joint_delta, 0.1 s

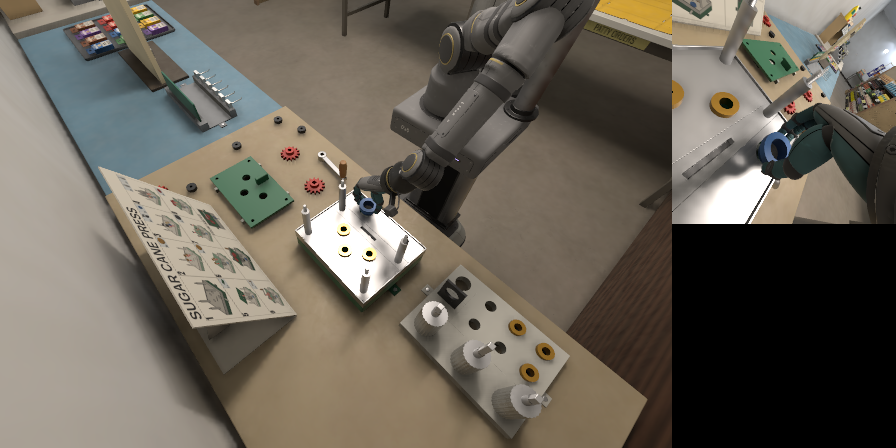R joints -60 46 -41 114 -9 43 117, 419 39 88, 0 0 -100, 9 -100 0, 38, tips 12 10 104, 18 60 105, 4 60 105. Torso joints 576. Base. Camera 805 325 718, -38 -40 -83, -72 70 -1

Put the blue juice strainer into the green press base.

R501500500501500499499485t501515498i499491498m500495499 B500500500
